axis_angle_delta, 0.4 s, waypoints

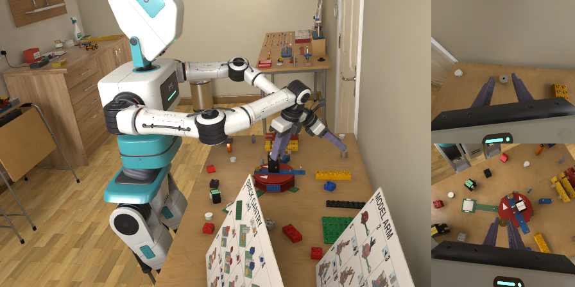R 521 -75 965, -28 21 -94, 60 80 0, 24. L 760 210 863, 68 19 -71, 26 -96 0, 49. Base. Camera 588 -1322 1607, -20 88 -42, 98 17 -10

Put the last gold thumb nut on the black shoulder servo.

right position: 4.1 6.8 -5.7; rotation: -0.01 -0.04 -1.00 23.1; gripper: 0.0
base: 0.0 0.0 0.0
